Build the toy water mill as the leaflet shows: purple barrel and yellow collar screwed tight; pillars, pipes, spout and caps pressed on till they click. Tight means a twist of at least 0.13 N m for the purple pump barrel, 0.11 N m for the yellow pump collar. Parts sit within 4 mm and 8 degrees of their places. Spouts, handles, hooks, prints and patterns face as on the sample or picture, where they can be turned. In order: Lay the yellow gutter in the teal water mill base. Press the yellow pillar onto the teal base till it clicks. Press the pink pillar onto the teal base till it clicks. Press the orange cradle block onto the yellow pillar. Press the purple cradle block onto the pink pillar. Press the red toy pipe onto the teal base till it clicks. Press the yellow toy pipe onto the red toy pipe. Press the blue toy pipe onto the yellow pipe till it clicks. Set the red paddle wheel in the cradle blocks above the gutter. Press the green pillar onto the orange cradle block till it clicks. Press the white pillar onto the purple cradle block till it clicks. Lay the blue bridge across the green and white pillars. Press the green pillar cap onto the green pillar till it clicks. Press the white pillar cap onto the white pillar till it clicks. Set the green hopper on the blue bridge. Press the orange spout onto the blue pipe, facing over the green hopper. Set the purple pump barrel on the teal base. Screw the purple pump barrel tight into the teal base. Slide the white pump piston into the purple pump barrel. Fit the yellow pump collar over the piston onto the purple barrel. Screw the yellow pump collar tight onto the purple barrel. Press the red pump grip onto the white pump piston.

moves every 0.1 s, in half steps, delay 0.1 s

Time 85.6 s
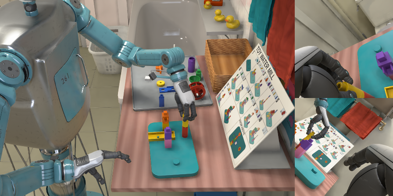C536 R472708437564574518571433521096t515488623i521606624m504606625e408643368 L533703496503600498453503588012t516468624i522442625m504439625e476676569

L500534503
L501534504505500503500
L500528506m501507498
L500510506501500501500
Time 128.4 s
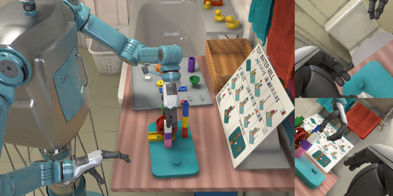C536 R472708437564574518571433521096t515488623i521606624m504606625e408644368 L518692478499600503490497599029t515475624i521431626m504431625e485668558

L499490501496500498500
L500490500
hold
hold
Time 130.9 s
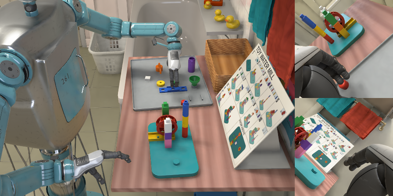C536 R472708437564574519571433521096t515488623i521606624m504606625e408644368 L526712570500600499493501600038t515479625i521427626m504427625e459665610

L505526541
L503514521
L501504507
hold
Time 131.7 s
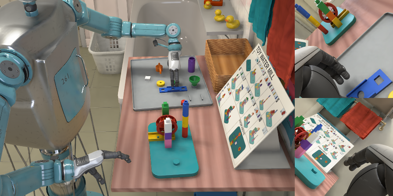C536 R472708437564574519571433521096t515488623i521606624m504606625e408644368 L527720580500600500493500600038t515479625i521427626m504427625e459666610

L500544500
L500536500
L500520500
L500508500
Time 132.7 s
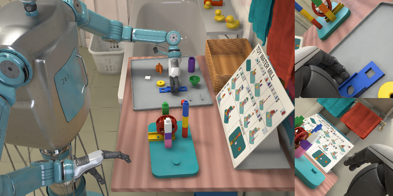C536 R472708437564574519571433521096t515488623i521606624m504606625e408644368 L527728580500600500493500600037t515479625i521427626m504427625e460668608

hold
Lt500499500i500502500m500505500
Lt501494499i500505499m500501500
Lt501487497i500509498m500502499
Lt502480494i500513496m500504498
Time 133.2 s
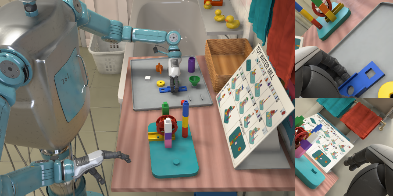C536 R472708437564574519571433521096t515488623i521606624m504606625e408644368 L527728580500600500493500600031t515477625i521431626m504431626e460668608

Lt502480494i499513496m500505498
L500496500t502480495i499514496m500507498
L500474497
L499448493500496500500
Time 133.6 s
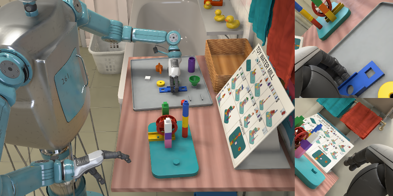C536 R472708437564574519571433521096t515488623i521606624m504606625e408644368 L527727580500600500493500600029t515475624i521432626m504431625e460668608

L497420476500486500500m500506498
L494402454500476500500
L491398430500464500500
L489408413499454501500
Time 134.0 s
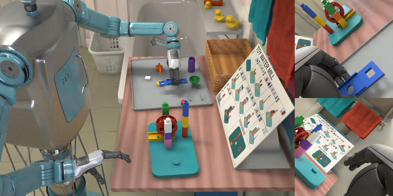C536 R472708437564574518571433521096t515488623i521606624m504606625e408644368 L526712575500600501484500599029t515475624i521432626m504431625e457664613

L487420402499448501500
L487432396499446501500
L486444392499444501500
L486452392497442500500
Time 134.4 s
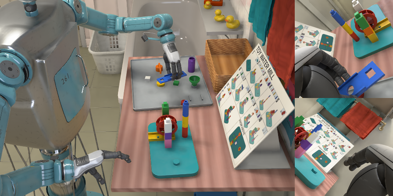C536 R472708437564574518571433521096t515488623i521606624m504606625e408644368 L524695555500600501450499587029t515475624i521432626m504431625e456664614

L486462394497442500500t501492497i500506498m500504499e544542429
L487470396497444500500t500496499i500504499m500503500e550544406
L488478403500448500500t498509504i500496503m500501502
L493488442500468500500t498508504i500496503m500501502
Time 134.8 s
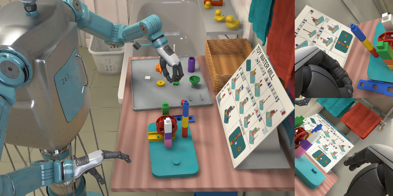C536 R472708437564574518571433521096t515488623i521606624m504606625e408644368 L521686533500600500420499560000t517456620i521445622m504439623e465671600

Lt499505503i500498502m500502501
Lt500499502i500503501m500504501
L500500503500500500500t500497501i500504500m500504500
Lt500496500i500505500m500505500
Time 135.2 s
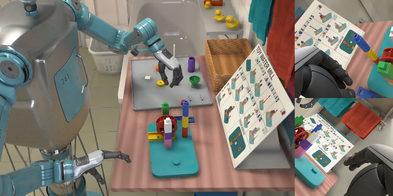C536 R472708437564574518571433521096t515488623i521606624m504606625e408644368 L520685525500600500412499548006t515463624i521443626m504441625e469674592

L500500497t500498500m500501500
L504504502500514500500t500506500i500494500m500496500
L511512506500534500500
L515526508500548500500m500497500
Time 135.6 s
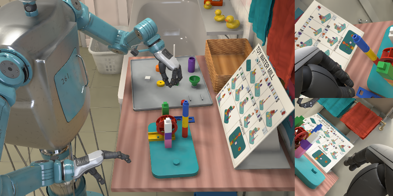C536 R472708437564574519571433521096t515488623i521606624m504606625e408644368 L520685525500600501414499551002t515461625i521446625m504443625e469673592

L516540509499552499500
L516554509497554500500
L516562509499554501500
L516570509500554500500
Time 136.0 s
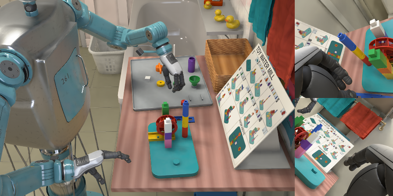C536 R472708437564574519571433521096t515488623i521606624m504606625e408644368 L524693527500600500438500578012t515467624i521440625m504440625e467671598

L516574509499554499500
L515578508499554499500
L515578508500552500500
L514568506501544499500
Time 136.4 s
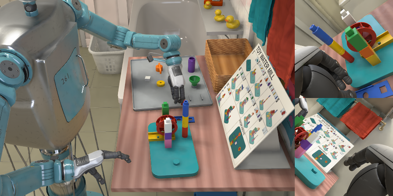C536 R472708437564574518571433521096t515488623i521606624m504606625e408644368 L527711529499600499477500597012t515467624i521439625m504440625e470671595

L510552505500532497500
L505530503500518497500
L501512501500508500500
hold
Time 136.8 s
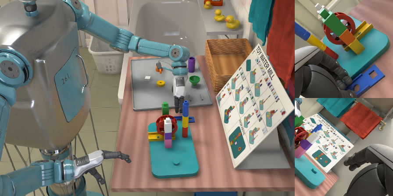C536 R472708437564574518571433521096t515488623i521606624m504606625e408644368 L529720530500600499496501600012t515467624i521439625m504440625e471672591

hold
L500518500
L500534500501500499500
L500538500
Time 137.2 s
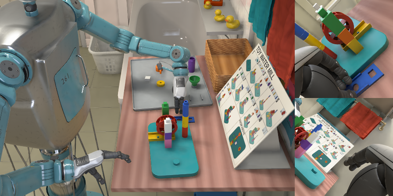C536 R472708437564574518571433521096t515488623i521606624m504606625e408644368 L529721530500600499497501600012t515467624i521439625m504440625e472672591

L500530503
L499518511
L499506520
L501500526
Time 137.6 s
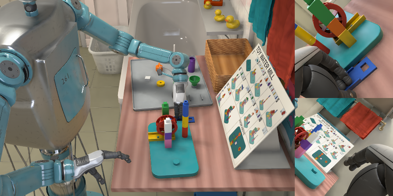C536 R472708437564574519571433521096t515488623i521606624m504606625e408644368 L529728531500600500498500600012t515467624i521439625m504440625e471674590

L500500527
L499500525
L499498523
L501494513
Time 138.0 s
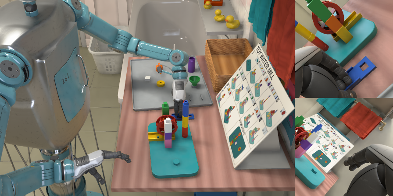C536 R472708437564574519571433521096t515488623i521606624m504606625e408644368 L529728536500600500497500600012t515467624i521439625m504440625e469673593

L500490503
L500486497
L500482497
hold
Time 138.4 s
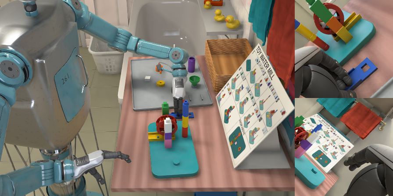C536 R472708437564574519571433521096t515488623i521606624m504606625e408644368 L529726537500600500497500600012t515467624i521439625m504440625e469672594

L500496500
hold
hold
L502494493t500505500i500495500m500495500
L502488487500498500500t500511500i500490500m500489500
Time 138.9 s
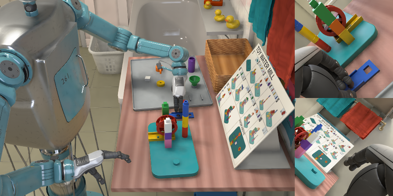C536 R472708437564574519571433521096t515488623i521606624m504606625e408644368 L529724537500600500497500600013t515467624i521439625m504440625e469672594

L501486483t500514500i500486500m500485500
L501486483t500511500m500489500
L502486485
L504488486
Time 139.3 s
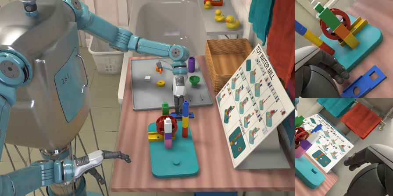C536 R472708437564574518571433521096t515488623i521606624m504606625e408644368 L529721534500600500496500600040t515480625i521426625m504425625e470672593

L502492490500498500500
hold
hold
hold
L500520500
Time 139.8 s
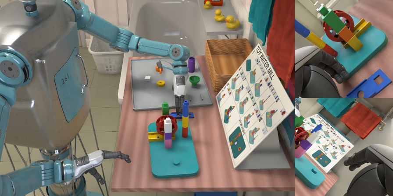C536 R472708437564574519571433521096t515488623i521606624m504606625e408644368 L530720532500600500495500600043t515482625i521425625m504424625e471671592

L500540500
L499546499
L500536500
L500520500
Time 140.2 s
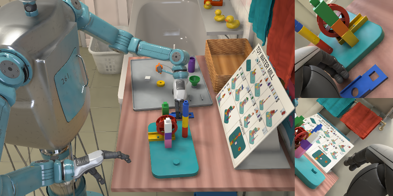C536 R472708437564574518571433521096t515488623i521606624m504606625e408644368 L530726532500600500495500600043t515482625i521425625m504424625e470673591

L500508500
hold
hold
hold
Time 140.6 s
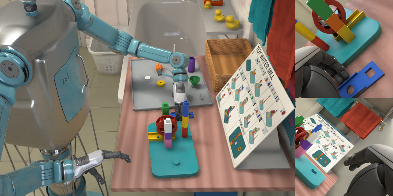C536 R472708437564574518571433521096t515488623i521606624m504606625e408644368 L530729532500600500495500600043t515482625i521425625m504424625e470674590

Lt500494500i500505500m500505500
hold
Lt500494500i500505500m500505500
Lt500495500i500505500m500505500
Lt500500499i500506500m500505500
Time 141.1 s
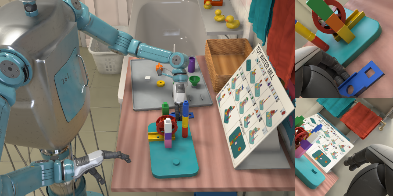C536 R472708437564574519571433521096t515488623i521606624m504606625e408644368 L530729532500600500495500600032t515477625i521429626m504429625e470674590

Lt500496499i500503499m500501499
Lt501488497i500505498m500502499
Lt502480495i500508497m500503498
L499488499t502480495i500511497m500505498
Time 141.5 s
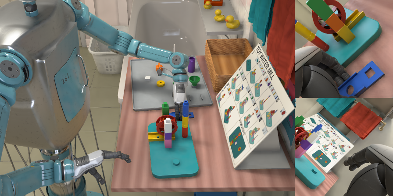C536 R472708437564574519571433521096t515488623i521606624m504606625e408644368 L530729532500600500496500600030t515476624i521431625m504431625e470674590

L496464498499498501500t501482495
L488434495499488501500
L475408490500478500500
L461396484500466500500t502483496
